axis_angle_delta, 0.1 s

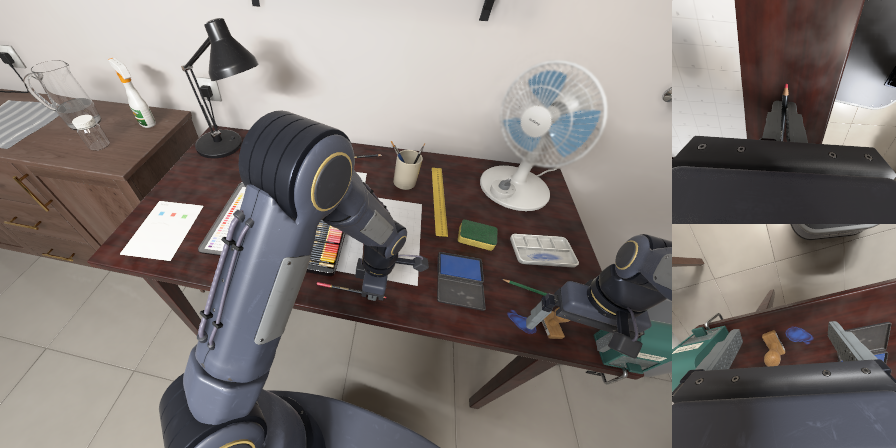R 420 -291 119, 0 0 -100, 0 100 0, 110. L 431 79 12, 0 0 -100, -99 -14 0, 6. Base. Camera 46 27 690, 62 24 -75, 36 -93 0

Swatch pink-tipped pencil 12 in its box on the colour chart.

right position: 0.0 0.0 0.0; rotation: -0.42 -0.91 0.01 0.1
left position: 0.6 0.2 4.2; rotation: 0.09 0.35 -0.93 0.3; gripper: 0.0
